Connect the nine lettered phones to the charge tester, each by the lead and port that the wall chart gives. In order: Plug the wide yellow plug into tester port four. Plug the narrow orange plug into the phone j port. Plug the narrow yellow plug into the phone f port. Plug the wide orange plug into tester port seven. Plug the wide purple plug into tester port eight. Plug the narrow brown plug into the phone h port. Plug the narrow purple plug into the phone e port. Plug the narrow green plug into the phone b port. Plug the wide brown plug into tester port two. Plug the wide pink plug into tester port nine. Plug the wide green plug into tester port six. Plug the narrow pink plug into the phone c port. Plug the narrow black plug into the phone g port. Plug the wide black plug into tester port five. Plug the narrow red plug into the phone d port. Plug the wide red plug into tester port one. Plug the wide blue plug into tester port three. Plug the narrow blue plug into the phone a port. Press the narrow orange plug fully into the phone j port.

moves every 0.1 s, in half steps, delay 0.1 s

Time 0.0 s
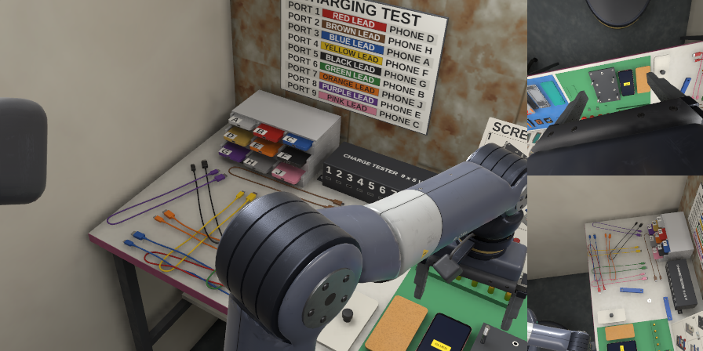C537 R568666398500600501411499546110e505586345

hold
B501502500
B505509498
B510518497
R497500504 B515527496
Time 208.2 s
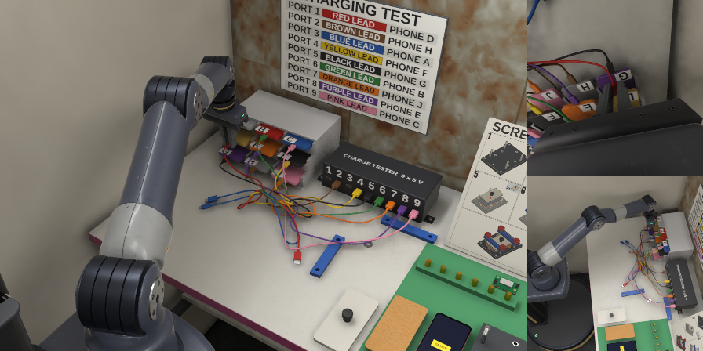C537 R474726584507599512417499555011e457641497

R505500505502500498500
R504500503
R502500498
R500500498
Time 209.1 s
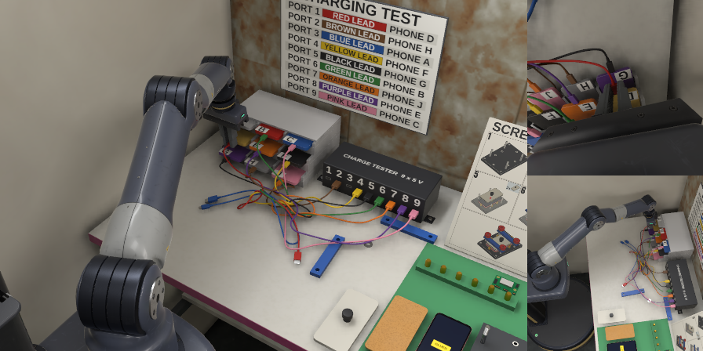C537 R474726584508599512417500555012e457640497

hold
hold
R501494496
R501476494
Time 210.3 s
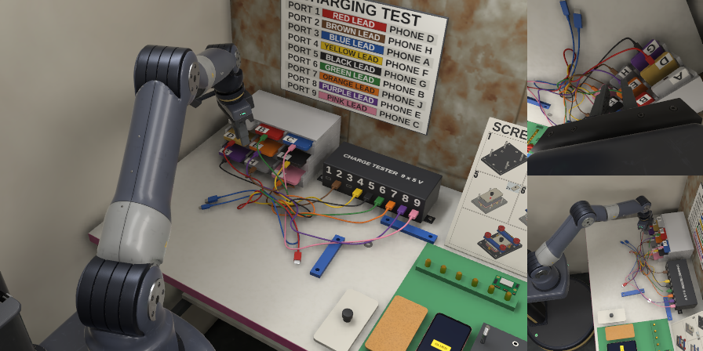C537 R485710561517598506467500595023e458616482

R533512430501564496500
R533514432500564498500
R531514433500562498500
R531514433501564496500
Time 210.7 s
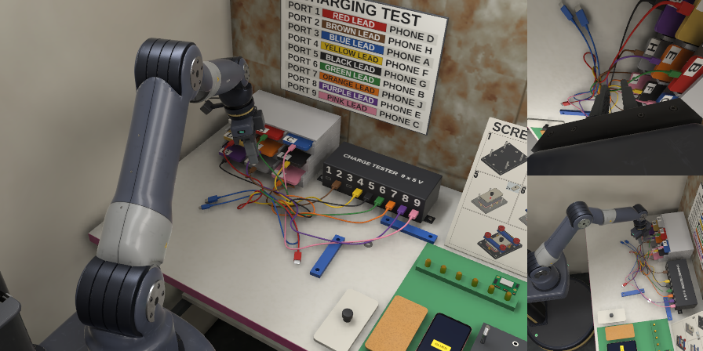C537 R493714547519598497516500599023e461612478

R529514435499564496500
R531516433498564498500
R529516435498562498500
R529516433498564498500
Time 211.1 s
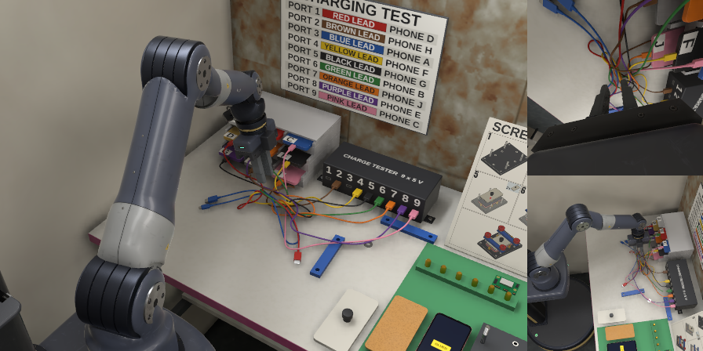C537 R499717532518598487560500580023e465610475

R529516433498564498500
R529516429496564497500
R530518427496562497500
R532520424498564498500
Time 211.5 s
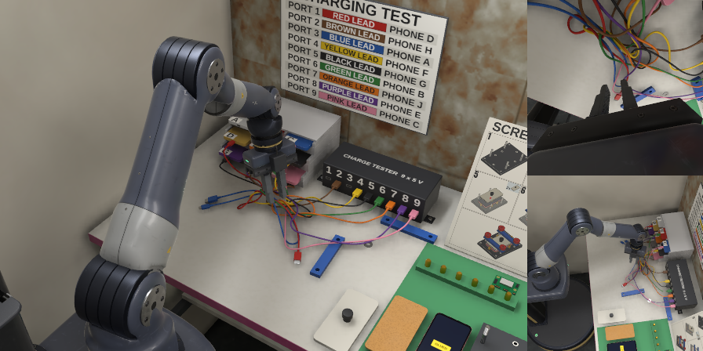C537 R506721517510597478591500542023e471610471

R532520422498562498500
R535520420496558499500
R535522418496556499500
R526526437498538500500
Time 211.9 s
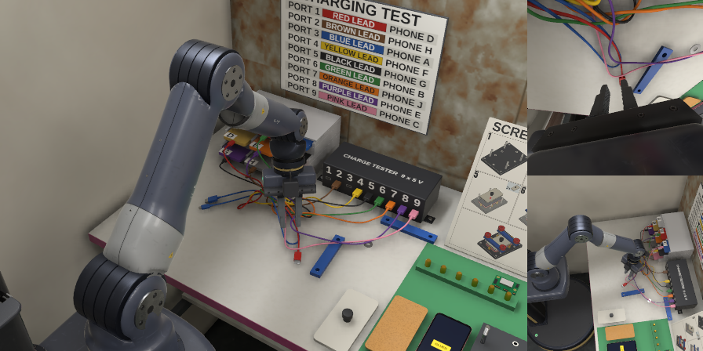C537 R513726500500596473600500497023e479609466

R517526462500518500500
R506518483
hold
hold
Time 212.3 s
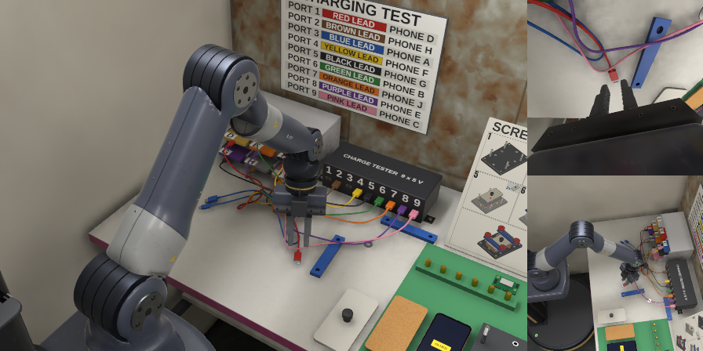C537 R515730495497596473599500489023e482610465

hold
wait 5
R500518500
R500536500500502500500
R500538500
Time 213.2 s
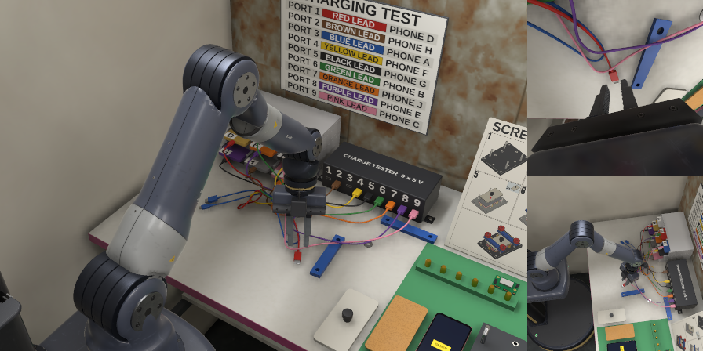C537 R515733495497596473599500489023e484613467

R500530498
R500522498
R500514498
R500506498
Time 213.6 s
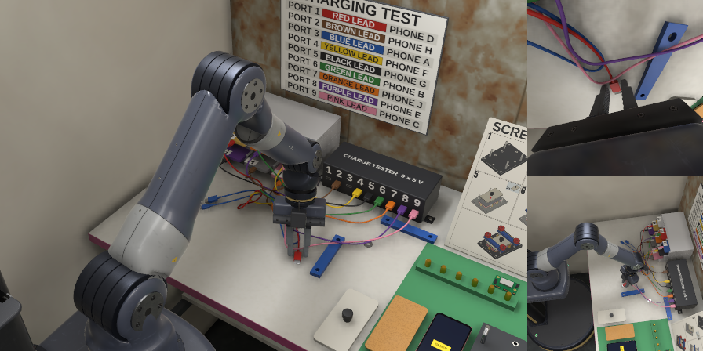C537 R515739496497596473599500489023e485616469

R498502498
hold
R498500498500500500477
hold
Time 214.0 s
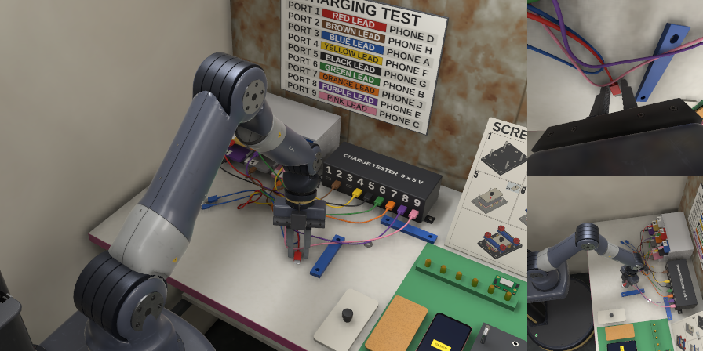C537 R515740496497596473599500489018e485616469

hold
hold
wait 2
R500480498
R500456500500498500500
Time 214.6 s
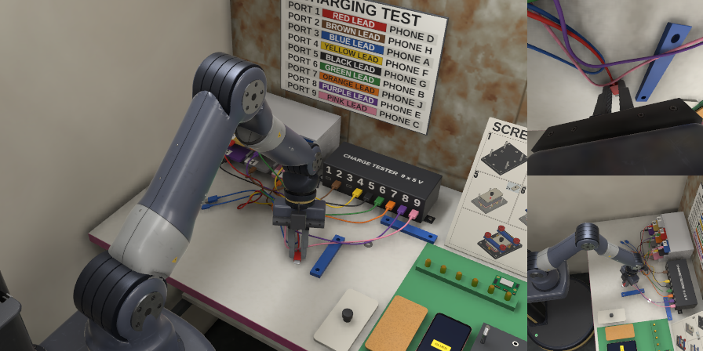C537 R515738495497596473599500489015e485615469

R499432506500484500500
R500422514500468500500
R499428520500454500500
R501438526498442500500
